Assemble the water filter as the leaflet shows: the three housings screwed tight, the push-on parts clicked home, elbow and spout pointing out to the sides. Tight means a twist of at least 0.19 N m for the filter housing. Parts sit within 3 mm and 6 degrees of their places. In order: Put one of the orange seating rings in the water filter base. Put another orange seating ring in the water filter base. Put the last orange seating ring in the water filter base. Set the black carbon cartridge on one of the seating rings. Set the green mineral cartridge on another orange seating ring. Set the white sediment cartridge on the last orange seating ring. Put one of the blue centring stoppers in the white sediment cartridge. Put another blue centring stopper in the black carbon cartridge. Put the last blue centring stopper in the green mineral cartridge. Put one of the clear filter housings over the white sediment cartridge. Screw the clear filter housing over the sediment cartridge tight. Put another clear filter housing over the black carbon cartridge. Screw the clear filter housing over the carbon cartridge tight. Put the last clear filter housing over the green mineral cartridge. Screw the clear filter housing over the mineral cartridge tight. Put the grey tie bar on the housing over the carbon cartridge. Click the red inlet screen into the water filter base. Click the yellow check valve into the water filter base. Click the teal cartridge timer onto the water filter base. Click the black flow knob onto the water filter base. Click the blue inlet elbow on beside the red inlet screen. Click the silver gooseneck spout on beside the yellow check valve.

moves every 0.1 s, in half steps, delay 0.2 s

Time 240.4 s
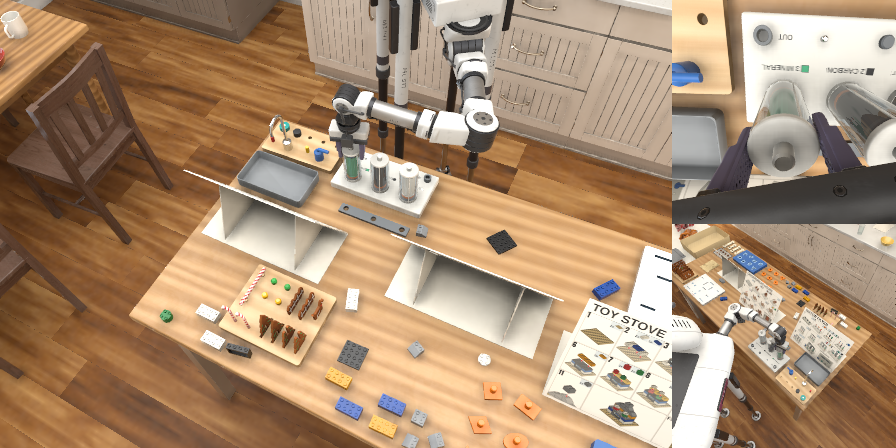C556 R488824529500600500592500460055e574777503

R502500501501616502500
R502500501501616502500e504518499
R502500501503618503500
R502500501503610503500
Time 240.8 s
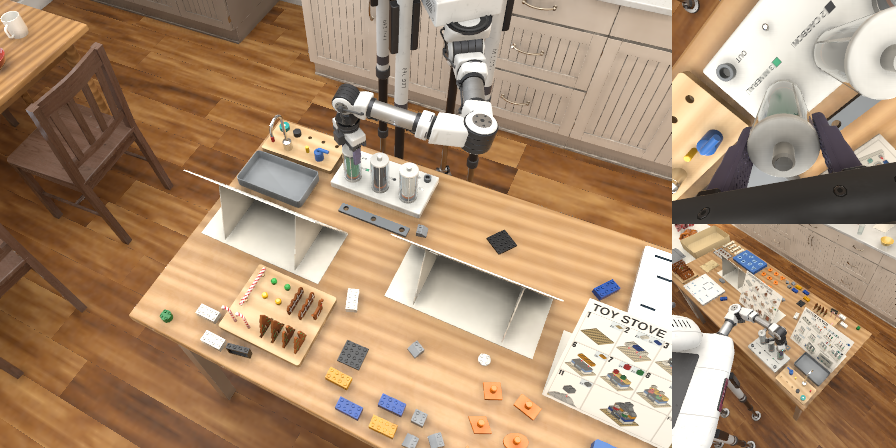C556 R488824529500600500534500406055e574778503

R502500501503570503500
R502500501504528501500
hold
hold
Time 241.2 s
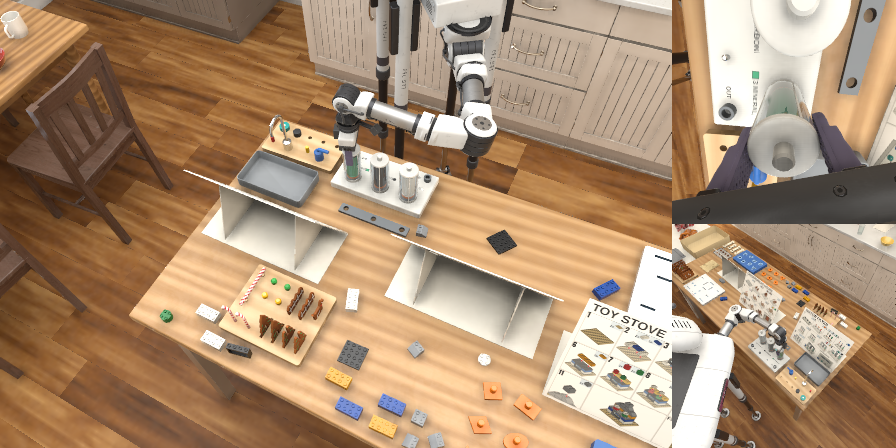C556 R488825529499600500483500401055e574780503

R502500501502500501510
hold
R502500501504498501500
R502500501502490501500
R501500498502454501500
R500500500502414501500
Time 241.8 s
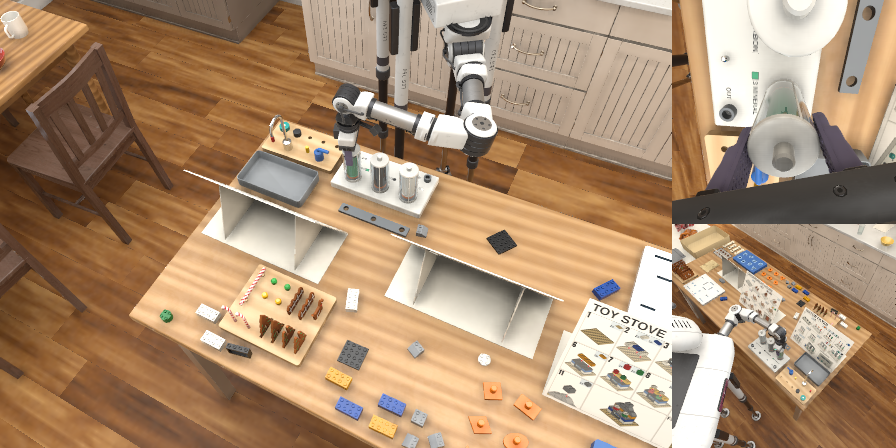C556 R488825529499600501484500401065e574780503

R500500500502392501500e502496501
R500500500501388498500
R501500498501386498500
R501500498500386500500e502492501
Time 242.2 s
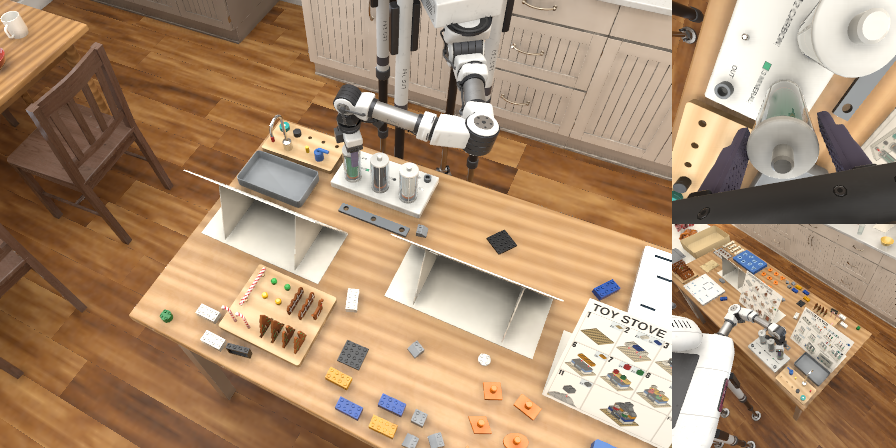C556 R489825529499600501543501410065e574779503

R502500501500388500500
R500500500500388500500
R500500500501388498500
R500500500502386501500e502492501
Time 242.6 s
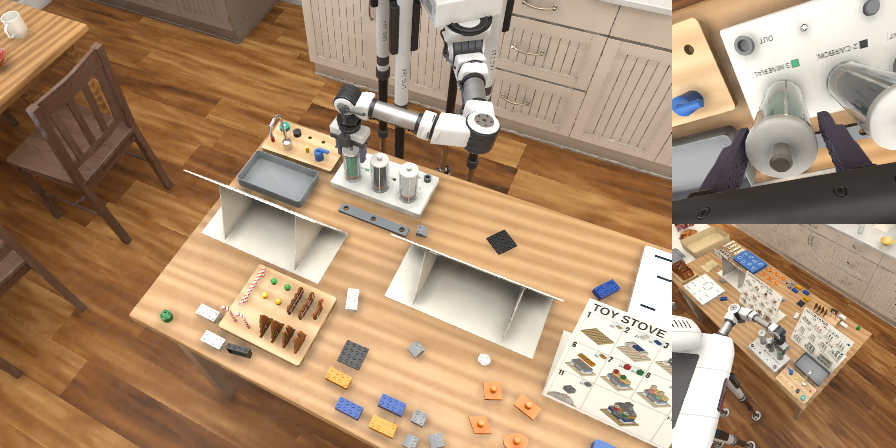C556 R489825529499600500591501459065e575777503

R502500501500386500500
R502500501500388500500
R502500501500388500500e502492501
R500500500502386501500
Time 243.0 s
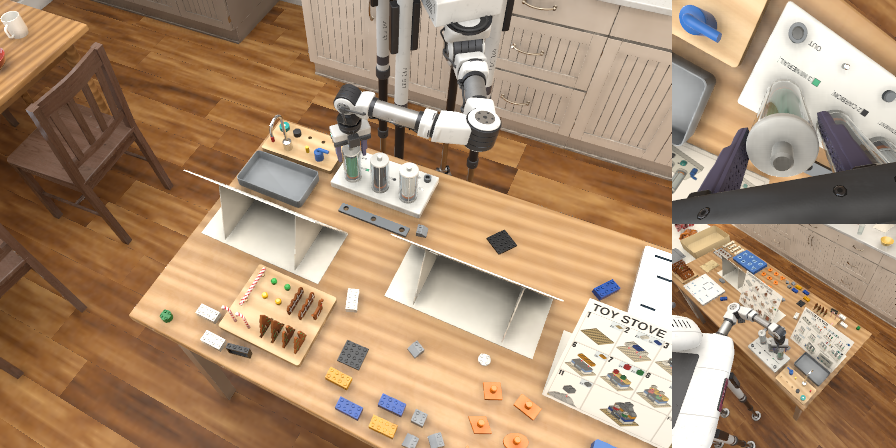C556 R489825529499600500588501547065e575774503

R500500500502386501500
R500500500501388498500
R502500501501388498500
R499500502500386500500
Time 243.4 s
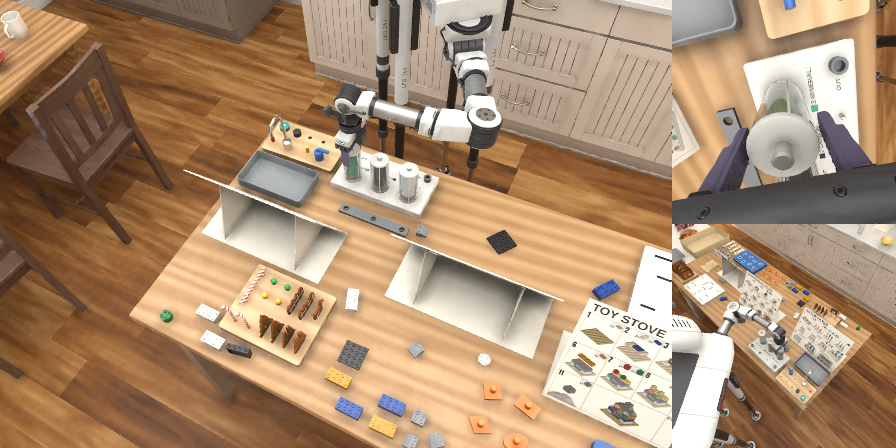C556 R489825529499600501537500593065e576773503

R499498502500386500500e499488502
R499498502501388498500
R500500500501388498500
R500500500500394500481
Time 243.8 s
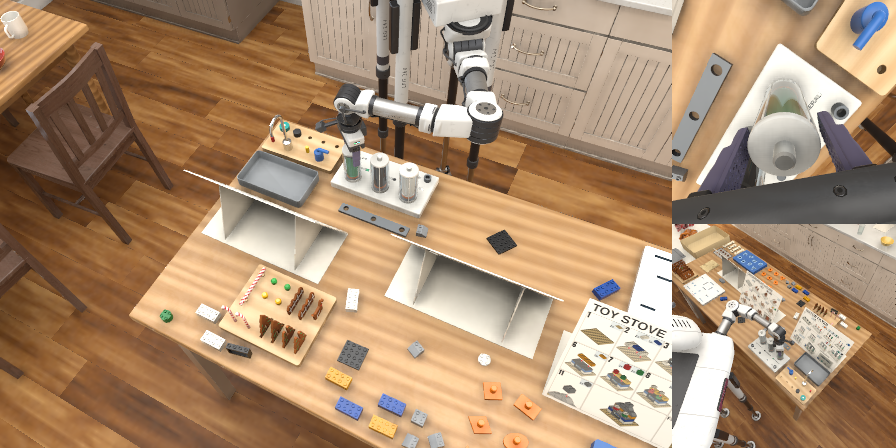C556 R489824529499600500449499586065e576768504

R500500500500430500500
R500500500500470500500
hold
R502500499500506500500
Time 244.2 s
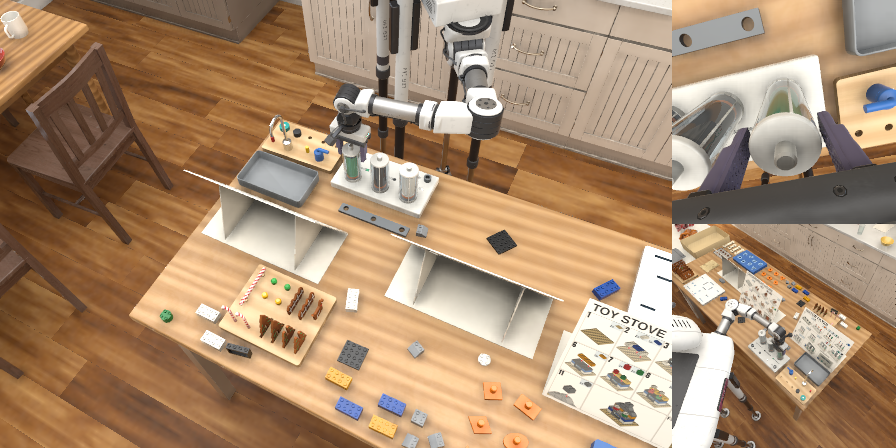C556 R489825529500600501410499543062e576765504

R502500499500544500500
R502500499500586500500
R503500497499612502500
R501500498499616502500
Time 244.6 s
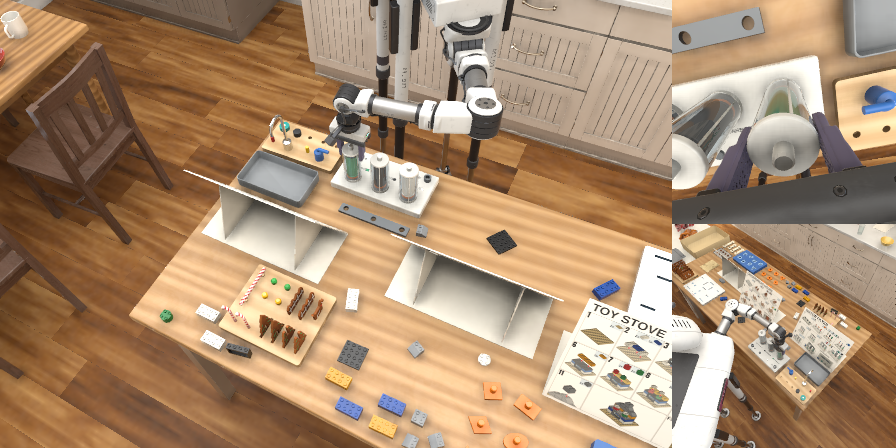C556 R489825530500600501414499550056e576766504

R501500498499616502500e501526496
R501500498499616502500
R501500498499616502500
R501500498499616502500
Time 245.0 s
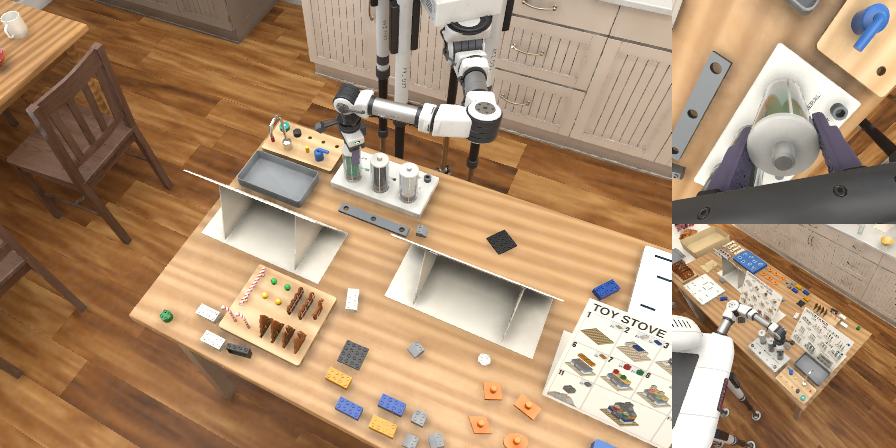C556 R489825529500600500486500599056e575771503

R501500498501614502500
R500500500501614502500
R500500500501614502500
R500500500501614502500
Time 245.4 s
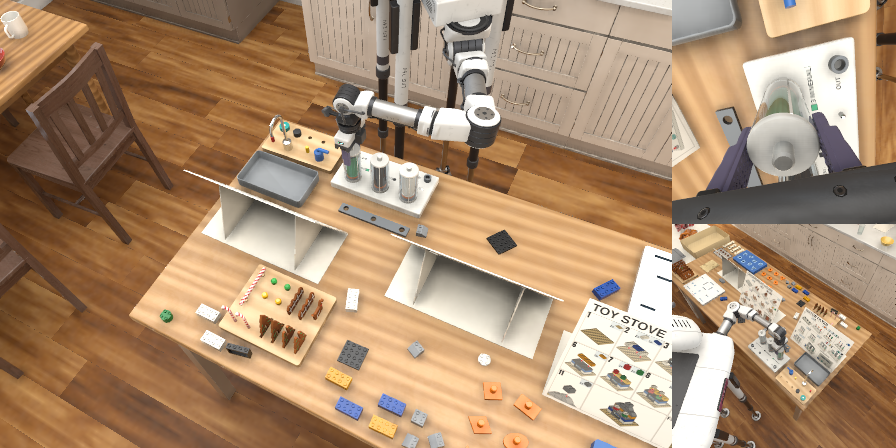C556 R489825529500600500554500584056e575773503

R500500500501614502500
R500500500501616502500e502520499
R500500500501616502500
R501500502501614502500
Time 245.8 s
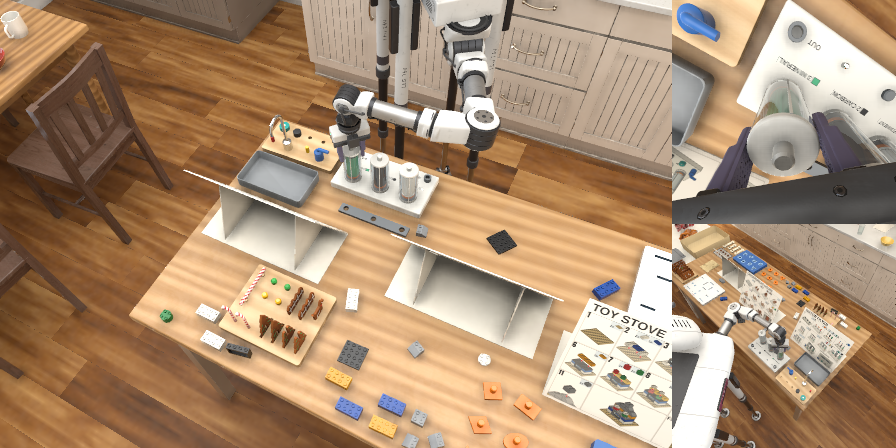C556 R488825529500600500600500508056e574776503

R501500502501614502500
R501500502501614502500
R501500502501614502500
R502500501504616501500e502522499
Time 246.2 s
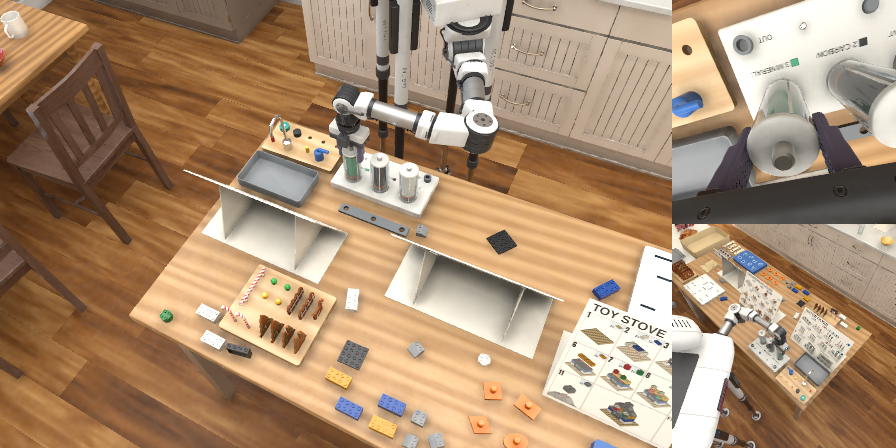C556 R488825529500600500580500441056e574777503

R504500501502616501500
R504500501502606501500
R504500501502568501500
R504500501502528501500
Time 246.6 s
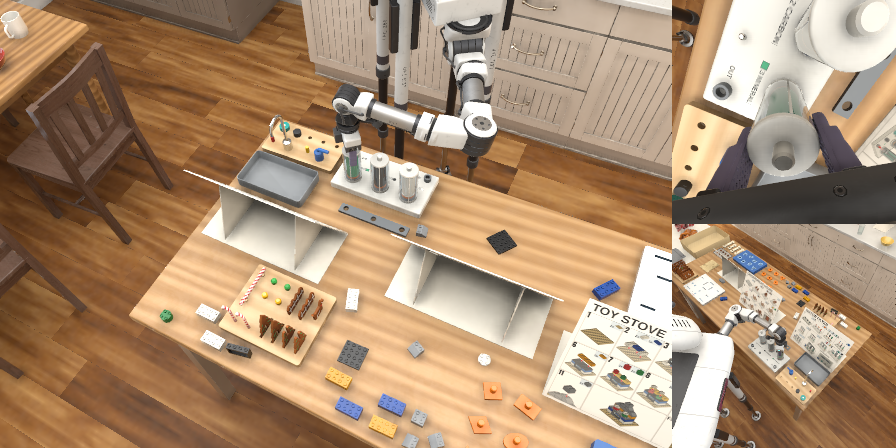C556 R488825529499600500502500400056e574780503

hold
hold
R502500501502498501510
hold
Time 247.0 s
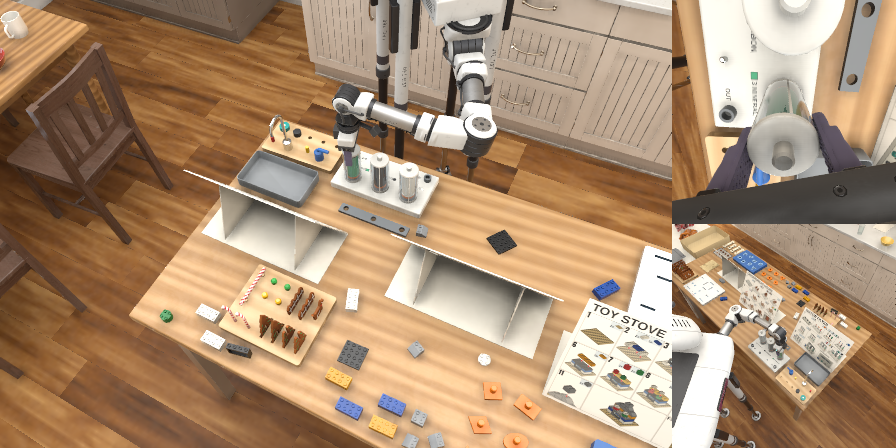C556 R488825529499600500481500402056e573780503

R502500501502496501500
R502500501502488501500
R502500501502452501500
R500500500502414501500
R501500498502394501500
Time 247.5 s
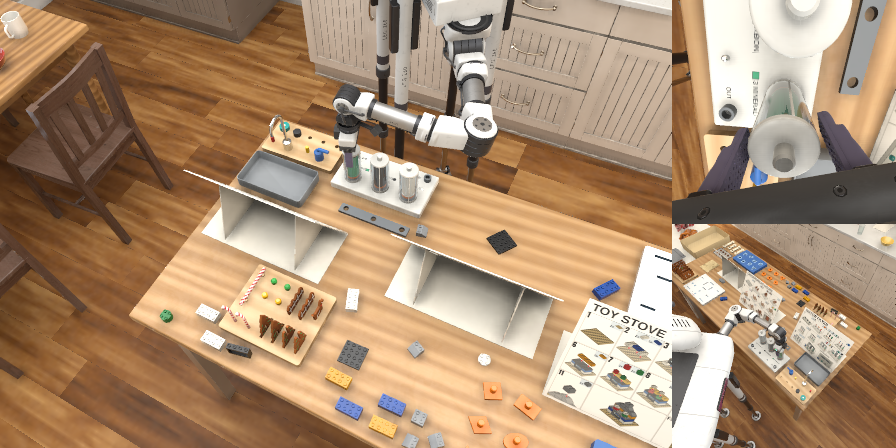C556 R488825529499600500495500400066e574780503

R501500498502390499500e502494501
R500500500501388498500
R500500500501388498500e500494500
R500498500500390500500
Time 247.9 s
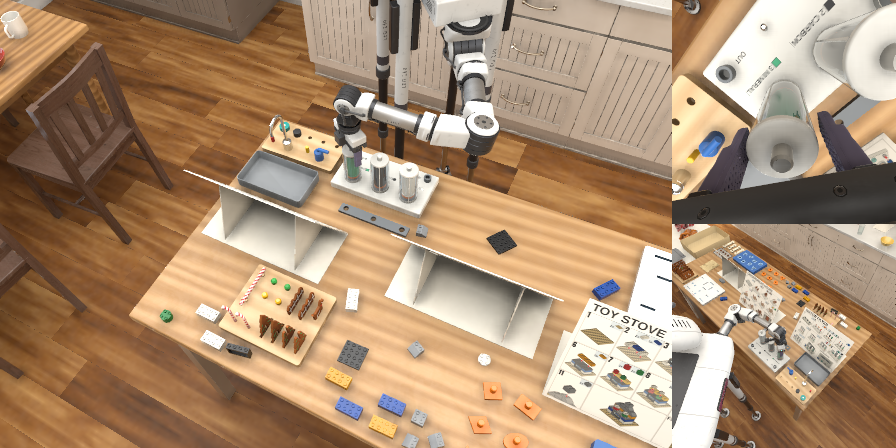C556 R488825529499600501566501425066e574779503

R502500501500390500500
R502502501500390500500e502494501
R500500500500388500500
R500500500500388500500
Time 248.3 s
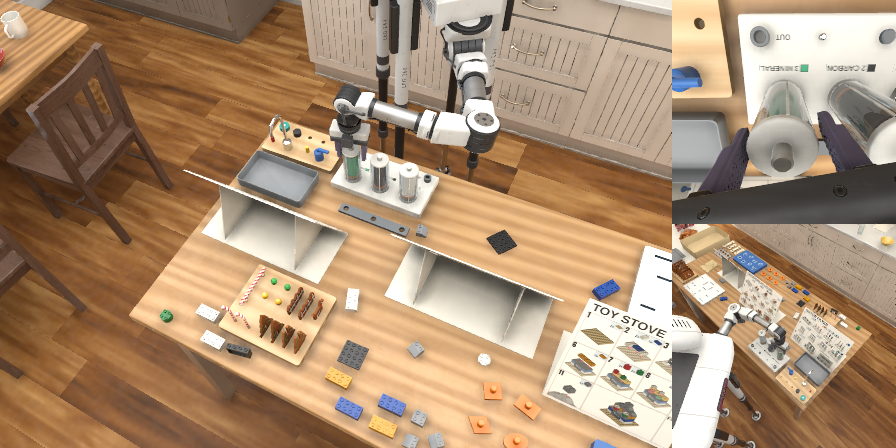C556 R489825529499600500600501494066e575777503

R500498500500388500500
R502500501502390501500
R502500501502390501500e502496501
R500500500501390498500
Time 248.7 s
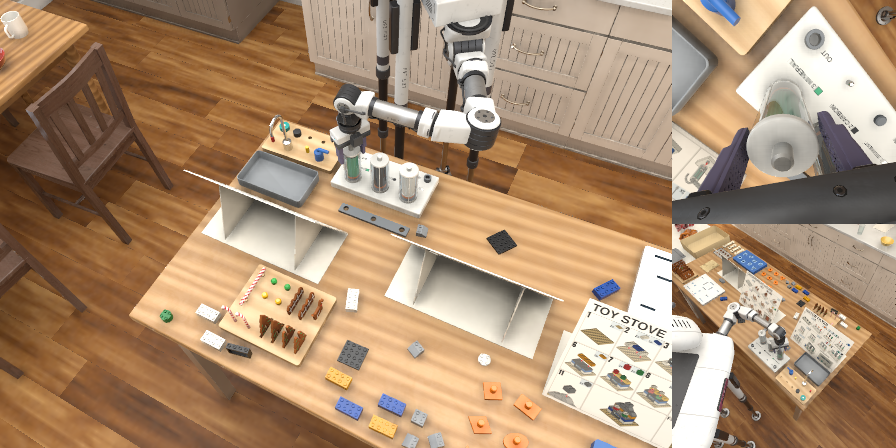C556 R489825529499600500580501560066e575774503

R500500500501388498500
R500500500500388500500
R502500501500390500500
R499500502500390500500
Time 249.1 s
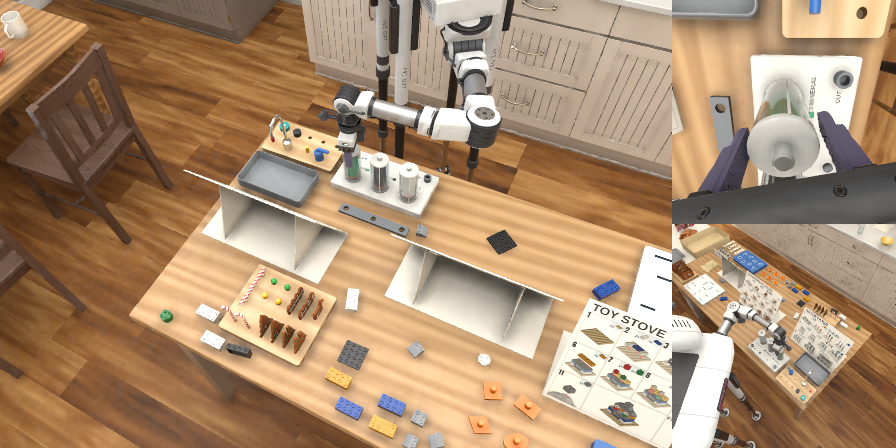C556 R489825529499600500514500599066e575772503

R499500502500388500500e499488502
R499500502500388500500
R500500500502390501500
R498500499500390500500
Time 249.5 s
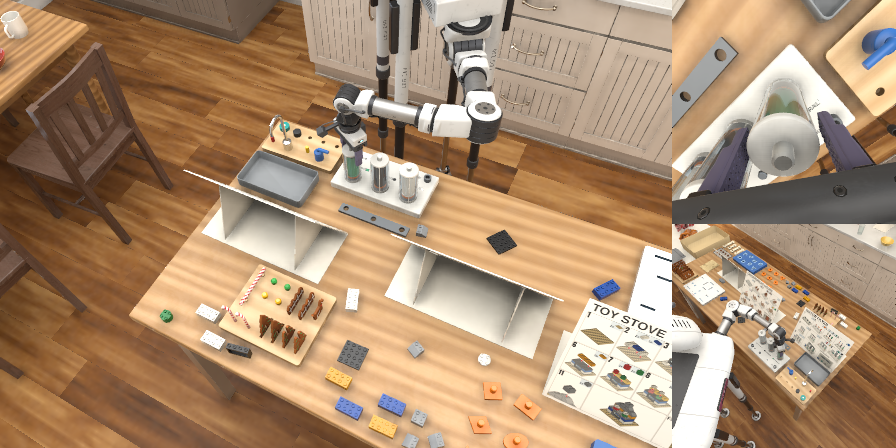C556 R489825529499600500439500579066e575769504

R498500499501388498500
R498500501501388498500e499484502
R500500500500396500480
R500500500500432500500
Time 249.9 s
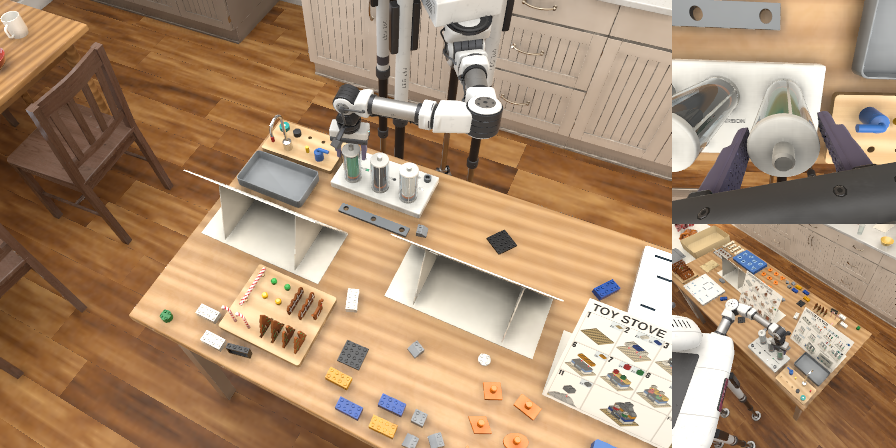C556 R488825529500600501400500502066e575764505

R500498500500472500500
R500498500500494500500
R500500500500506500500
R502500501500542500500
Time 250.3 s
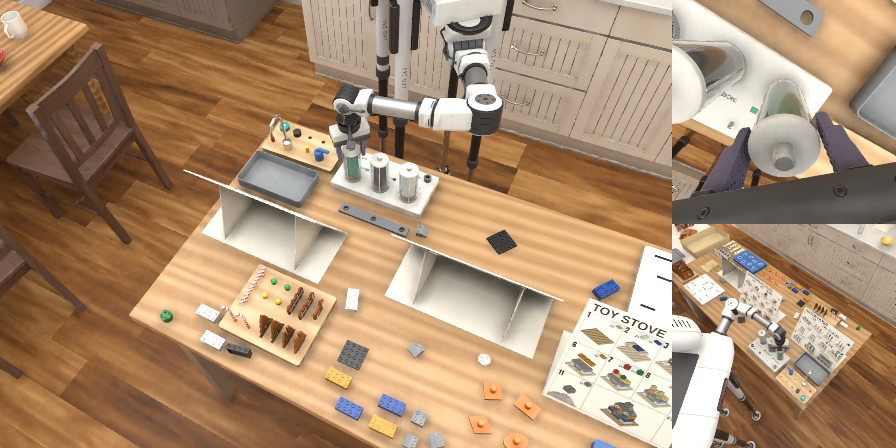C556 R488825529499600501404500472056e575763505

R502502501500584500500
R502502501500608500500
R502502501500612500500
R502502501500612500500
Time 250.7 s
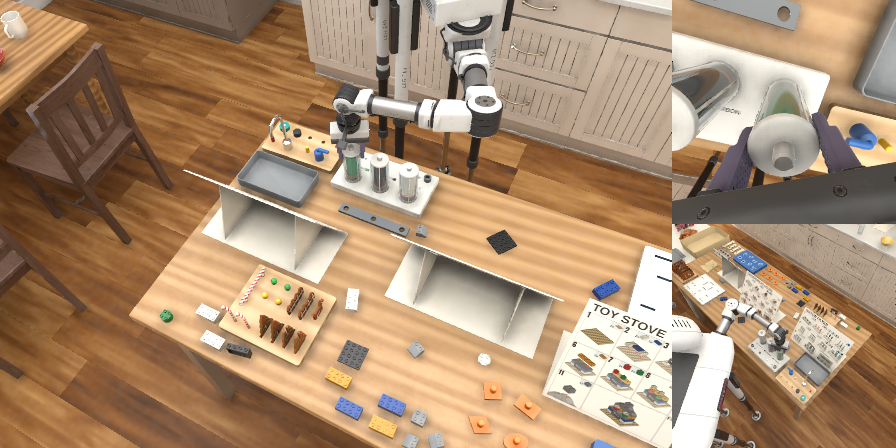C556 R488825529500600500402500520055e575765504

R502502501499612502500
R502502499499612502500e503524497
R501502498499612502500
R500502500499612502500
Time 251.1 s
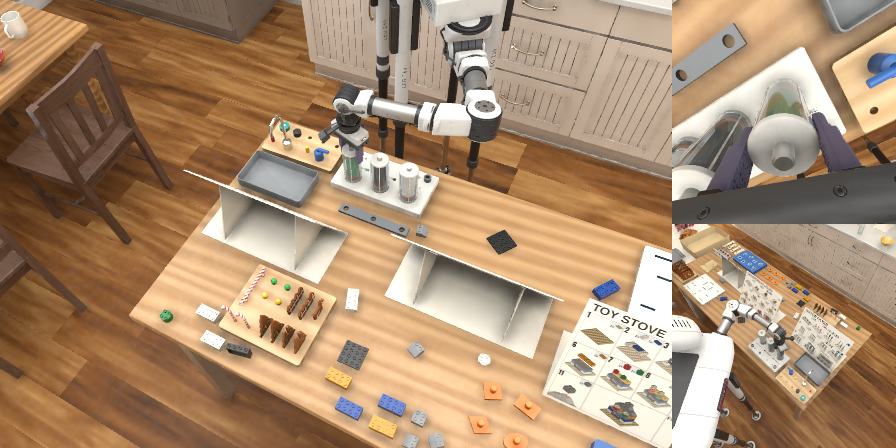C556 R489825529500600500446500584055e575769504

R500504500501612502500
R500504500501612502500
R500504500501612502500
R500504500501612502500
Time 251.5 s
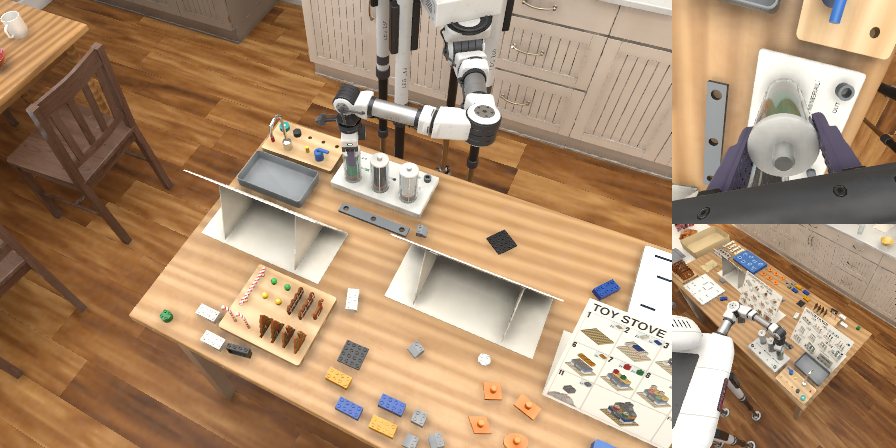C556 R489825529500600500523500597055e575772503

R500504500501612502500e505524497
R500504500501612502500
R500504500501612502500
R500504500501612502500
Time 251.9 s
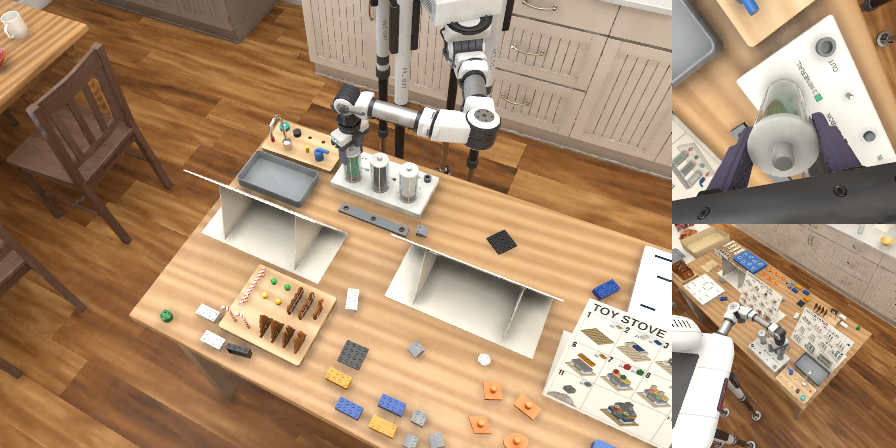C556 R489825529499600500586501552055e575775503

R500504500501612502500
R500504500501612502500
R500506500501608502500
R500506500501586502500e500518500
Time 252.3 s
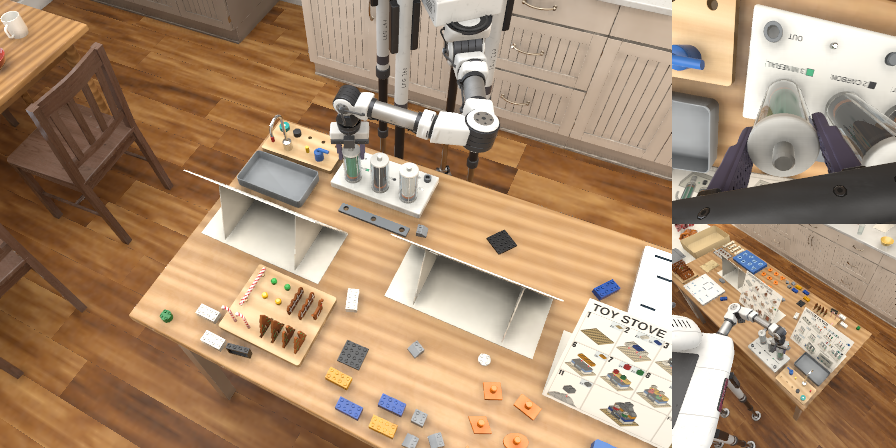C556 R488825529499600500599501485055e575776503

R500506500502562501500
R500504500502548501500
R500506500502546501500
R500506500502548501500
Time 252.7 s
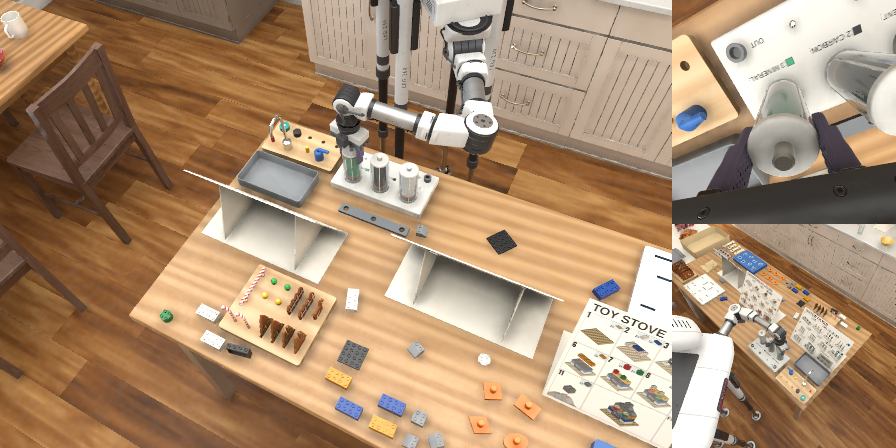C556 R488825529499600500572501431055e574778503

R502506501502544501500
R502504501502530501500
hold
hold
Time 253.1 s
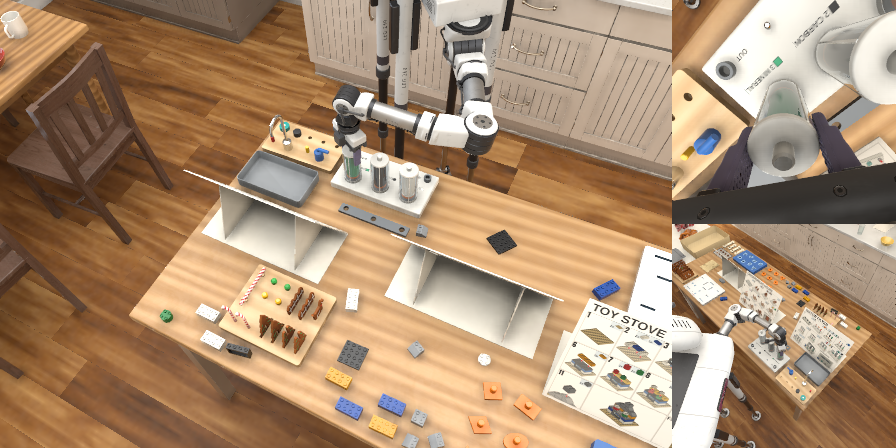C556 R488825529499600500552500415055e574779503

hold
R500504500502512501500
R500506500502522501500
R500506500502520501500
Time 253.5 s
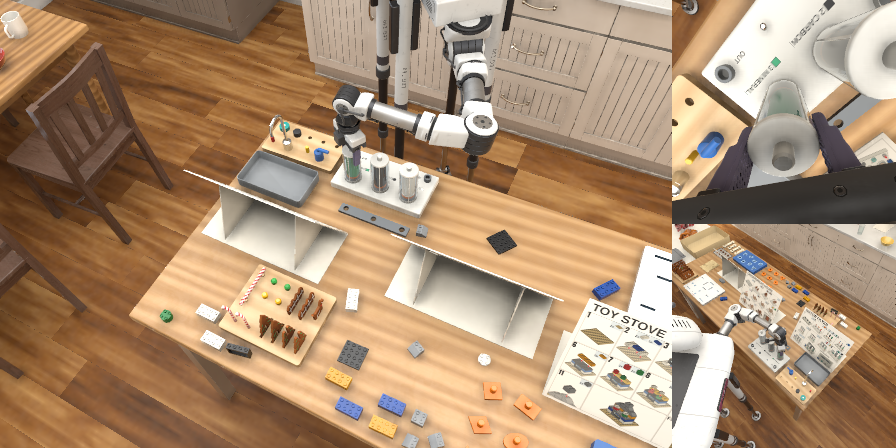C556 R488825529499600500548500412055e574779503

R502504501
hold
hold
R502504501501506502515
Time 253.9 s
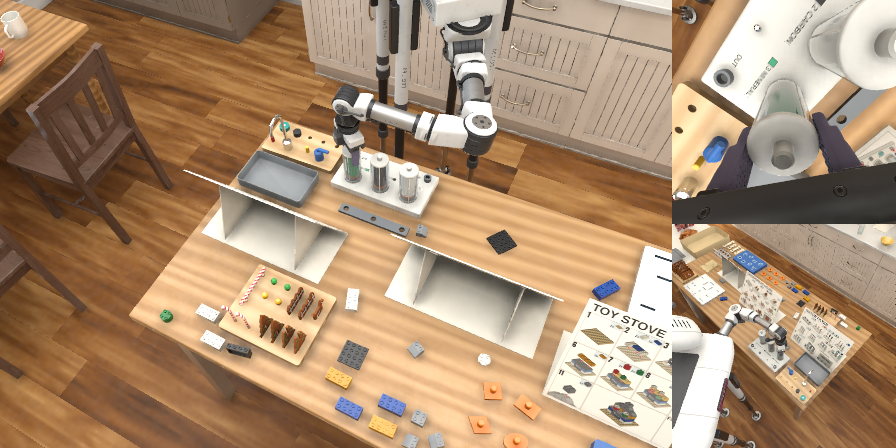C556 R488826529500600500542500409056e574779503

hold
hold
R502504501
hold
hold
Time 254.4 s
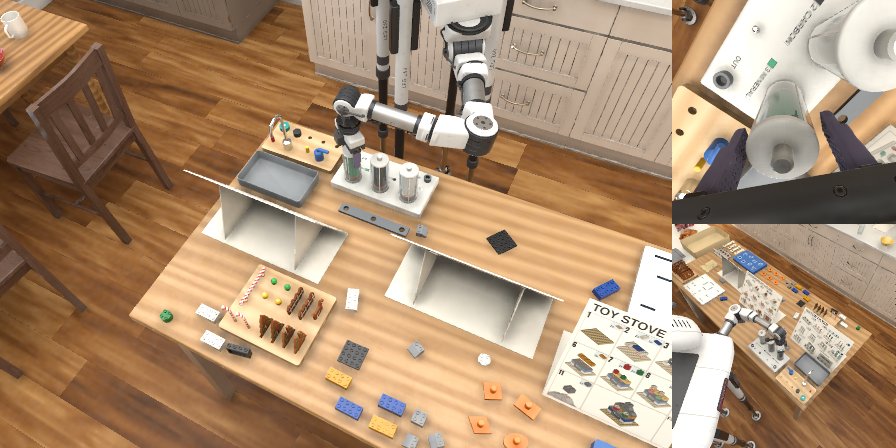C556 R488826529499600501541501409071e574779503

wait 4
R498500501
hold
hold
hold
